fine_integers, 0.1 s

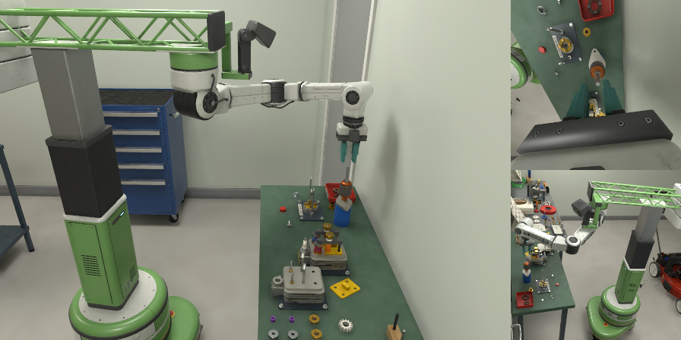R 819 151 271, 0 0 -100, 99 14 0, 28. Base. Camera 694 -1088 807, -15 89 -44, 99 16 0
81891,15074,27119,-20542,-23702,23,2773,0,0,0

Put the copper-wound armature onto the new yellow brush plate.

82207,14906,26536,-20567,-23707,10,2773,4,5,-2
